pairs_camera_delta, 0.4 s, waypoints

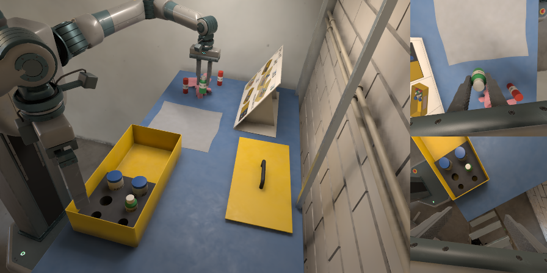R -275 86 564, -6 77 63, 62 52 -58, 128. L -9 -257 1307, -6 77 63, -97 -20 15, 34. Base. Camera 765, 6 -77 -63

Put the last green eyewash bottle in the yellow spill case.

R: position x=+0 y=+1 z=+0 rotation rx=+0.1 ry=+0.0 rz=+0.0 | L: position x=-28 y=+5 z=-81 rotation rx=+0.1 ry=-0.2 rz=+0.3 grip=-5 | base forward=+0 left=+0 turn_left=+0.0
